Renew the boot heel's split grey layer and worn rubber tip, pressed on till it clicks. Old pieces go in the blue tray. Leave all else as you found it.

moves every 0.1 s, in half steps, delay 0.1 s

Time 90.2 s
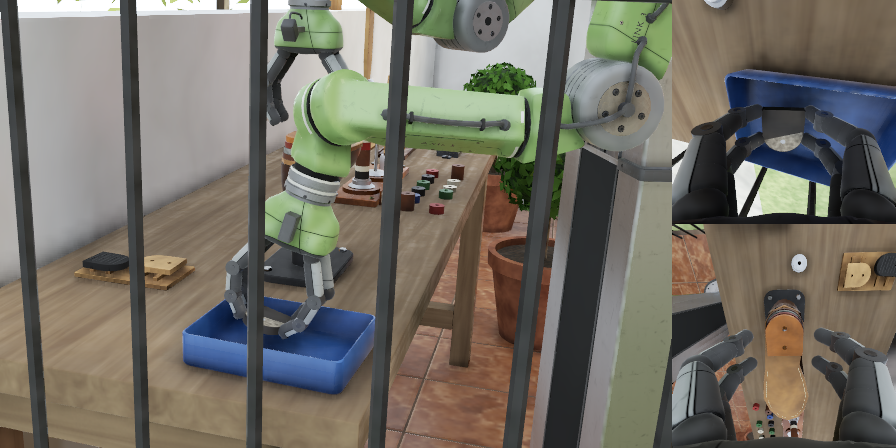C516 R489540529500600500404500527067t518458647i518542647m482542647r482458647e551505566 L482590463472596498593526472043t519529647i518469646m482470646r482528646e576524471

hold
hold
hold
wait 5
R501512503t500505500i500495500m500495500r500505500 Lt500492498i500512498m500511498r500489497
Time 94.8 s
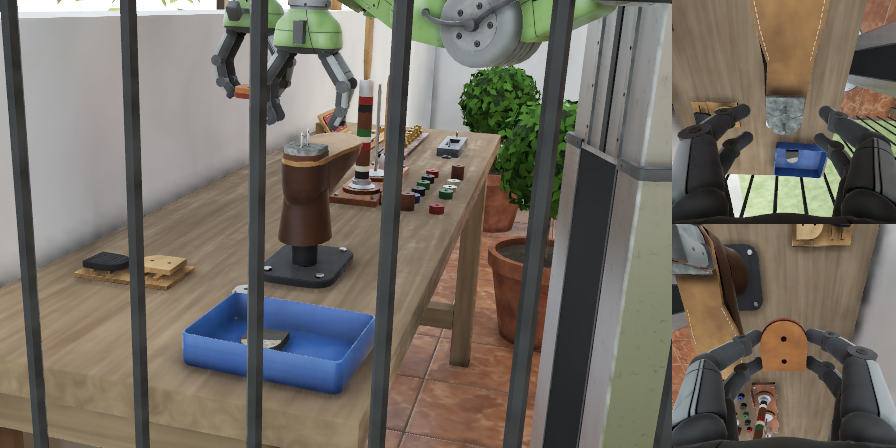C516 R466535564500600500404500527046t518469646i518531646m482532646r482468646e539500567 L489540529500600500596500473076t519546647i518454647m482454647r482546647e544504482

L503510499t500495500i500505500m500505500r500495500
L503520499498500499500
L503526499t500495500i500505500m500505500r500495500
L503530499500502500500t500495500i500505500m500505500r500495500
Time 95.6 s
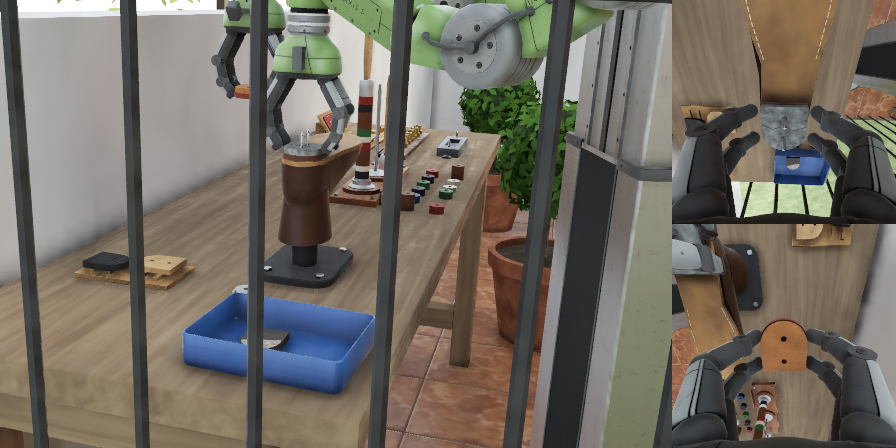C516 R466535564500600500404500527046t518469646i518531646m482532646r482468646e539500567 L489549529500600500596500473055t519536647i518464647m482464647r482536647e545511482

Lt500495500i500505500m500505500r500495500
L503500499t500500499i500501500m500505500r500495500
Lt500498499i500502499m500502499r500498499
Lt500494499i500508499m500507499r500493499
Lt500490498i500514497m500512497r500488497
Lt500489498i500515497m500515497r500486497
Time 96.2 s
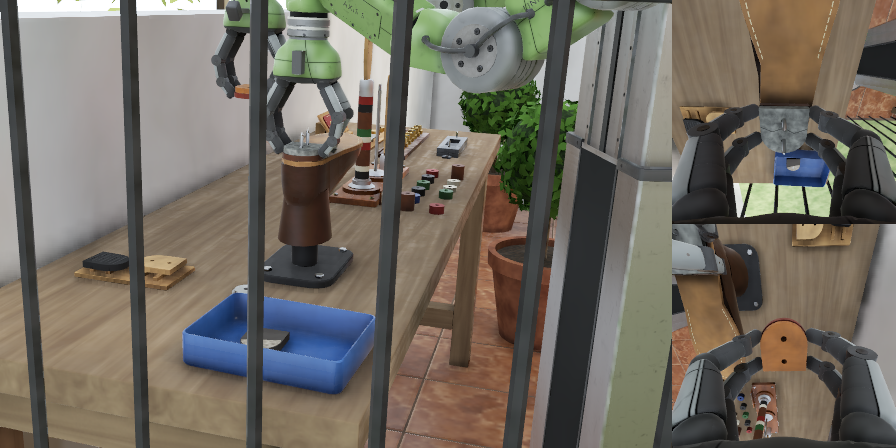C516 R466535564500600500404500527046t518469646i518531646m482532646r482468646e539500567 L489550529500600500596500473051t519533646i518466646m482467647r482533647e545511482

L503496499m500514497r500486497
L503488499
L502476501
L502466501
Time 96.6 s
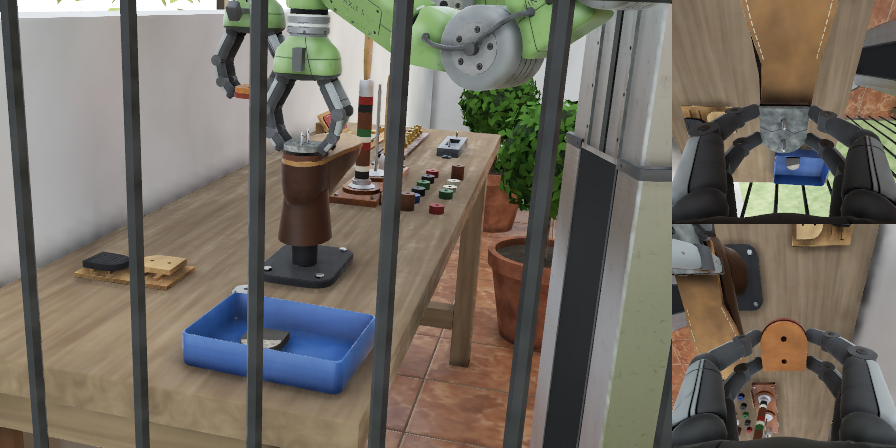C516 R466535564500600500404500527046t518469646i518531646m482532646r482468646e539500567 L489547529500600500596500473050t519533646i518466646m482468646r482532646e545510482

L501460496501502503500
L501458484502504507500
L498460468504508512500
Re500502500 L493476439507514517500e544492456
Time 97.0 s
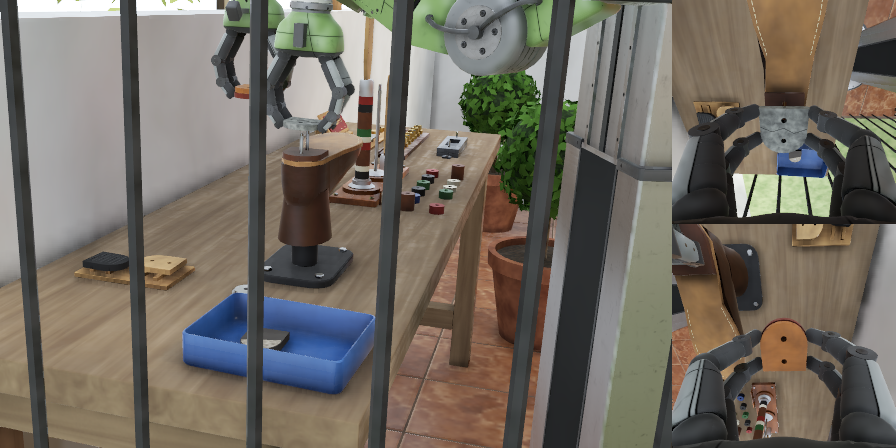C516 R466535564500600500404500527046t518469646i518531646m482532646r482468646e539500567 L488539526495600502595505469050t519533646i518466646m482468646r482532646e547506480

L490496410508518521500e561508442
L489520399507518523500
L488540401503520522500
L488552408498520520500
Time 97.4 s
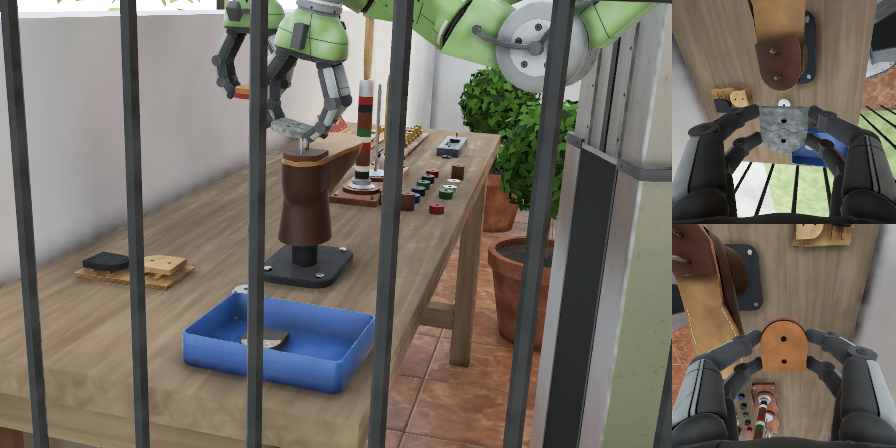C516 R467535564500600500404500527046t518469646i518531646m482532646r482468646e539500567 L485542505479597509587523457050t519533646i518466646m482468646r482532646e562511468

L486560413492518516500
L487564418489518509500
L487568418486518504500
L487570418483518501500
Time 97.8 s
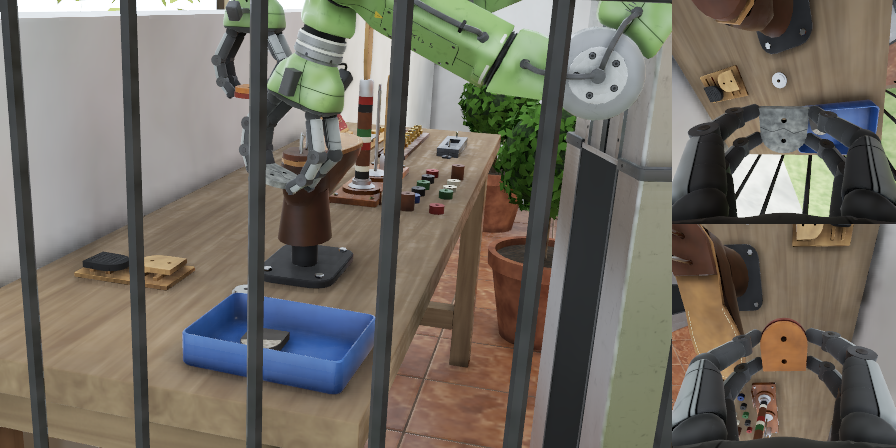C516 R466535564500600500404500527046t518469646i518531646m482532646r482468646e539500567 L482556487473596506578526443050t519533646i518466646m482468646r482532646e572516467

L487570418482518498500
L487570418484518499500
L488570422485518501500
L493570430487516502500
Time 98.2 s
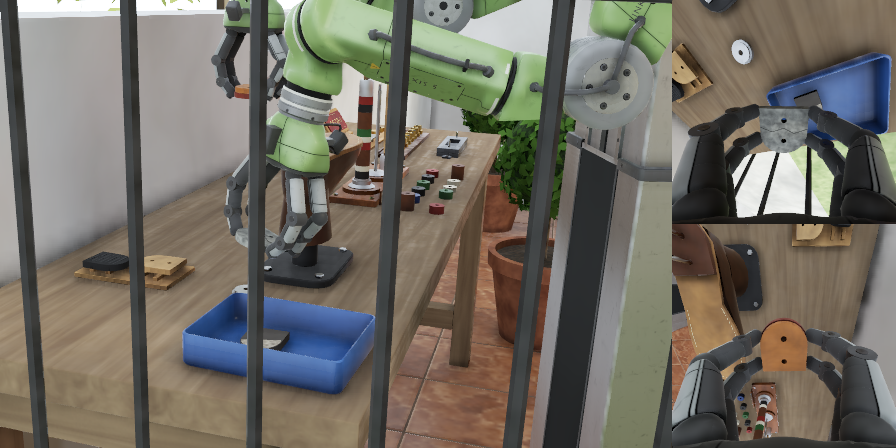C516 R466535564500600500404500527046t518469646i518531646m482532646r482468646e539500567 L479572468474597499569518430050t519533646i518466646m482468646r482532646e572519469

L499566441491514503500
L509560461492512504500
L514554482494508504500
L513544494
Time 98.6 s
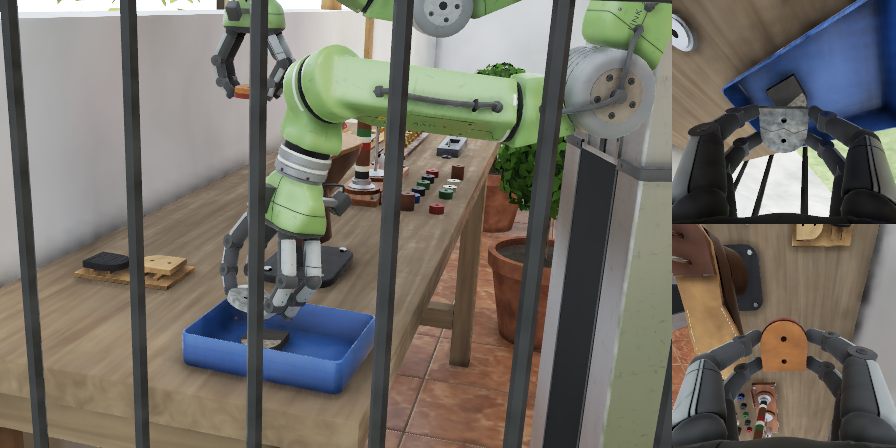C516 R466535564500600500404500527046t518469646i518531646m482532646r482468646e539500567 L480585459472596497562516424050t519533646i518466646m482468646r482532646e574521471

L505532497
L502516501
hold
hold
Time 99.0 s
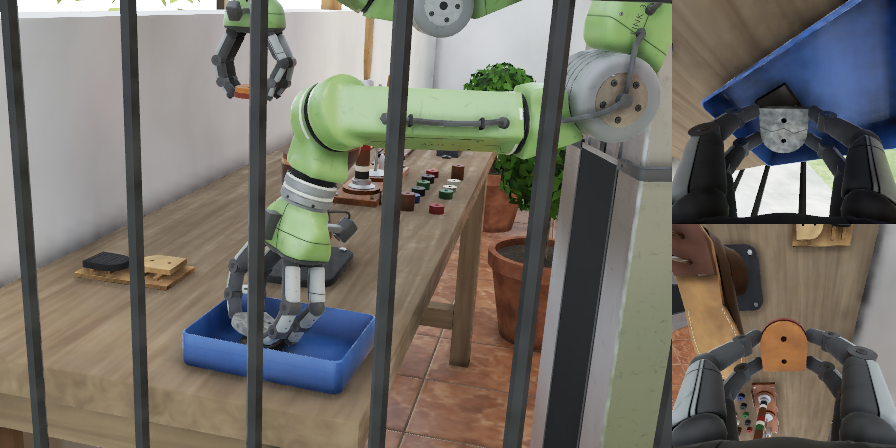C516 R466535564500600500404500527046t518469646i518531646m482532646r482468646e539500567 L481590459471596496562516423050t519533646i518466646m482468646r482532646e575522471

hold
L502500501t500493499i500511498m500510498r500490498
L502498501t500498500i500504500m500504500r500497500
L502486501t500501500i500499500m500499500r500501500
L500472500500502500500t500501500i500499500m500499500r500501500
L491460508499506497500t500502500i500498500m500498500r500502500
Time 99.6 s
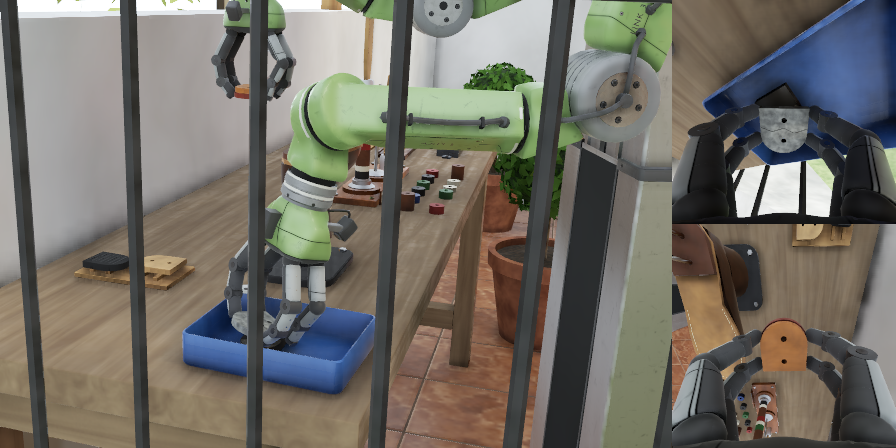C516 R466535564500600500404500527046t518469646i518531646m482532646r482468646e539500567 L481588459471596496562515423053t519534647i518465647m482466647r482534647e575521471

L481458519497512497500t500502500i500498500m500498500r500502500
L465468543497522497500t500504500i500496500m500496500r500504500
L453478567497530495500t500503500i500497500m500496500
L445488583498536499500r500503500
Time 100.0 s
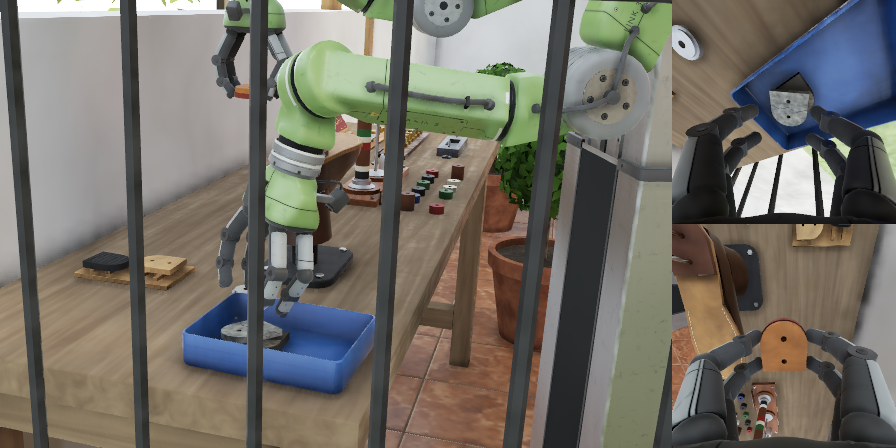C516 R467535564500600500404500527046t518469646i518531646m482532646r482468646e539500567 L476581464473596497555513417058t519537647i518463647m482464647r482536647e570521470

L443496589499538504500m500498500
L445500591500540506500
L445498591500540506500
L443498591496540501500
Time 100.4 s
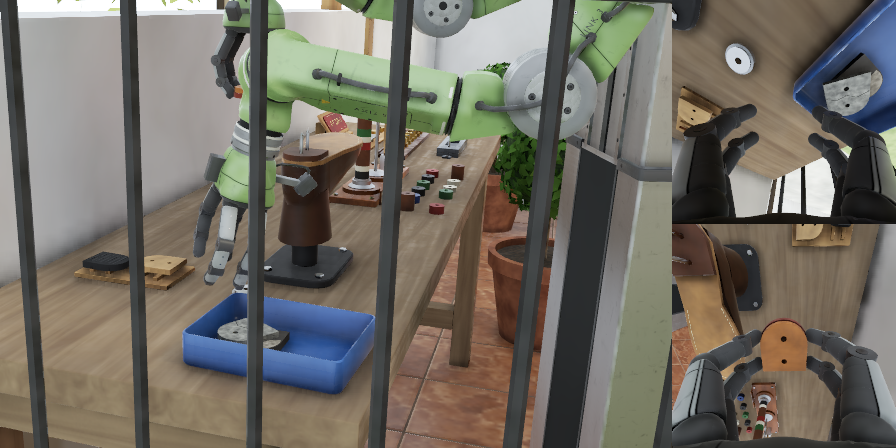C516 R466535564500600500404500527046t518469646i518531646m482532646r482468646e539500567 L461580486472596504525511404061t519539647i518461647m482461647r482539647e554522471

L440500592494540494500
L438500593490540486500
L441502590488540479500
L445508585490536473500
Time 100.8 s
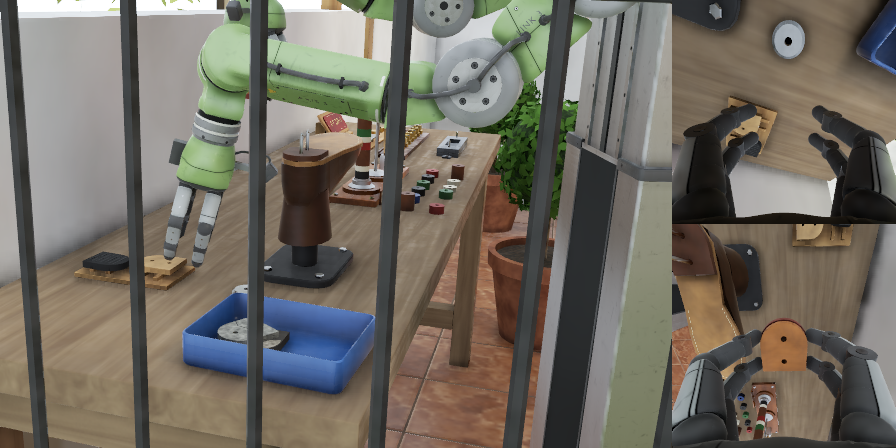C516 R467535564500600500404500527046t518469646i518531646m482532646r482468646e539500567 L448580506481598505496504400061t519539647i518461647m482461647r482539647e530517480

L452514570490532473500
L468518546494524481500
L486522523497514489500
L498518506
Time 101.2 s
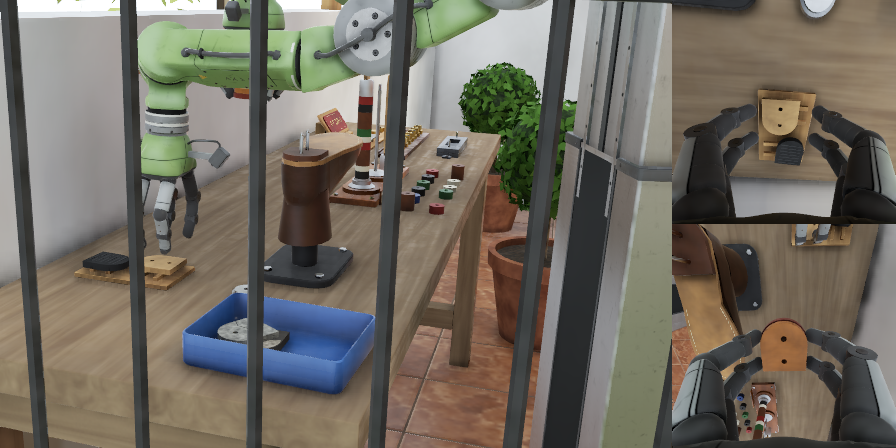C516 R466535564500600500404500527046t518469646i518531646m482532646r482468646e539500567 L439584519498600500476500403061t519539647i518461647m482461647r482539647e512507489

L503510499500500500500
L503504497500500500500
hold
hold
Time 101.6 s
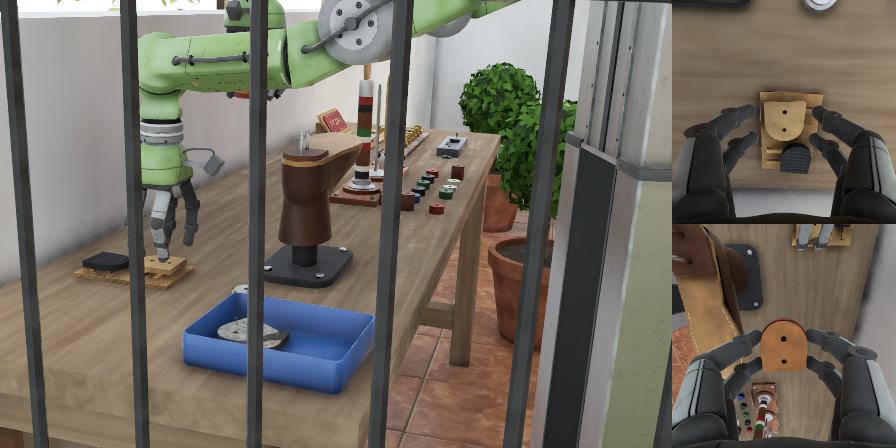C516 R467535564500600500404500527046t518469646i518531646m482532646r482468646e539500567 L439587520500600500474500404061t519539647i518461647m482461647r482539647e508505491

hold
L501510498
L503520499
L503524499502500501500
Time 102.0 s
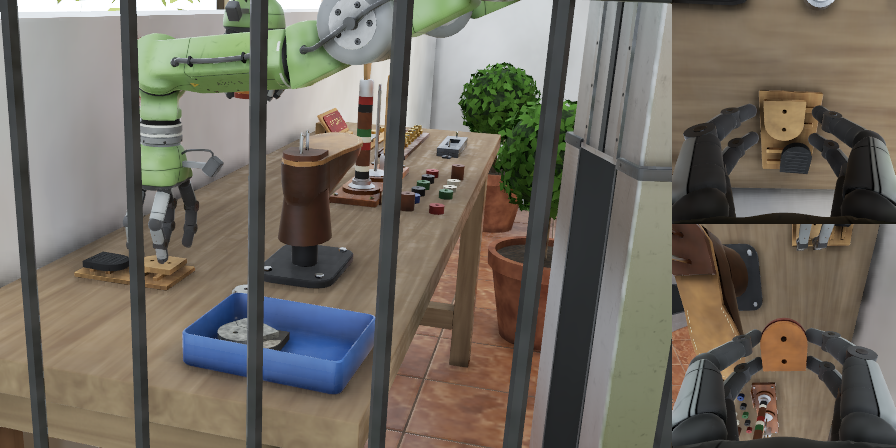C516 R466535564500600500404500527046t518469646i518531646m482532646r482468646e539500567 L439589519500600500474500404061t519539647i518461647m482461647r482539647e507505491

L501524498
L501518498
L503510499
L505510497
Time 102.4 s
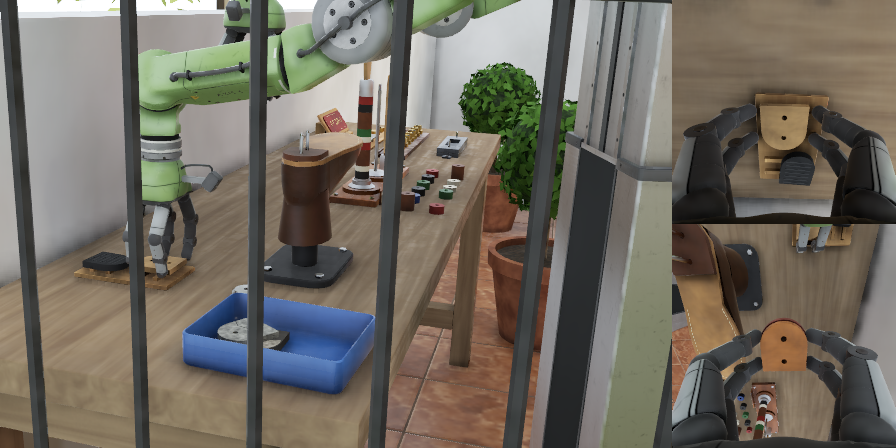C516 R466535564500600500404500527046t518469646i518531646m482532646r482468646e539500567 L438593520500600500474500404061t519539647i518461647m482461647r482539646e506505491

hold
hold
Lt500497500i500503500m500503500r500497501
Lt500495500i500505500m500505500r500495501
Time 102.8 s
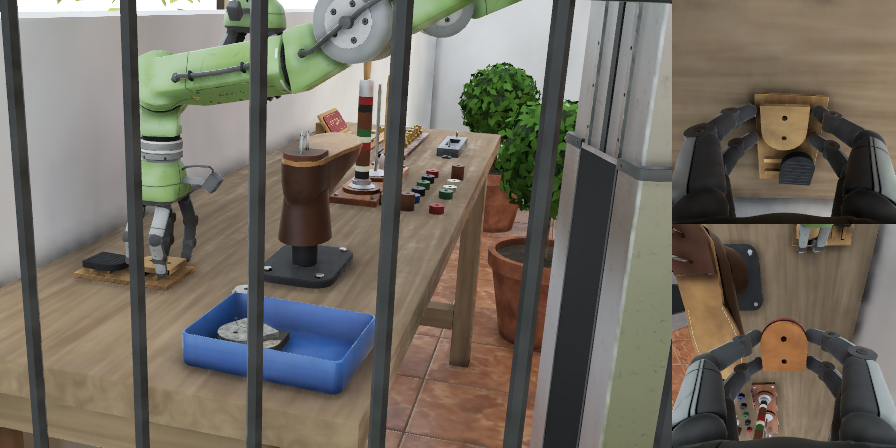C516 R467535564500600500404500527046t518469646i518531646m482532646r482468646e539500567 L438593520499600500474499403061t519539647i518461647m482461647r482539646e506505492

Lt500495500i500505500m500505500
Lt500495500i500505500m500505500r500495501
Lt500499500i500501500m500505500
Lm500505500
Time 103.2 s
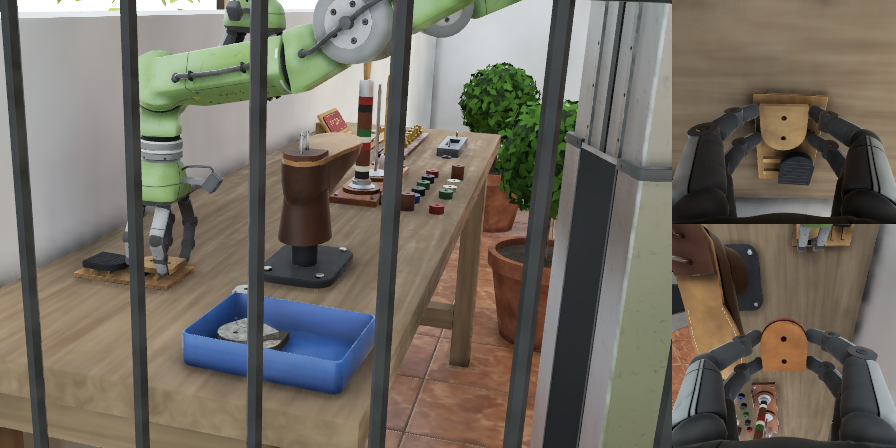C516 R467535564500600500404500527046t518469646i518531646m482532646r482468646e539500567 L438593519499600499474499403053t519534647i518465647m482466647r482537646e506505492

Lt500497500i500503500m500502500r500498501
Lt500493499i500508499m500506499r500493500
Lt500491498i500511498m500509498r500489499
L506506500t500491498
